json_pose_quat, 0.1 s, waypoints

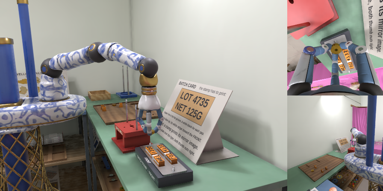R 416 -536 104, 0 0 -100, 58 -81 0, 23, tips 0 -18 146, 20 10 146, -15 9 146. Base. Camera 96 -1410 422, 32 93 -18, 94 -33 -3
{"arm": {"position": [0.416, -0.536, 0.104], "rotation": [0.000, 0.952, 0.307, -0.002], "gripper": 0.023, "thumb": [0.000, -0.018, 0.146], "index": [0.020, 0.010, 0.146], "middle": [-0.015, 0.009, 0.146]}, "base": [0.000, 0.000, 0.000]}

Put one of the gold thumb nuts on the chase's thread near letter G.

{"arm": {"position": [0.414, -0.538, 0.090], "gripper": 0.008, "thumb": [0.001, -0.010, 0.143], "index": [0.005, 0.002, 0.139], "middle": [-0.006, 0.007, 0.142]}}
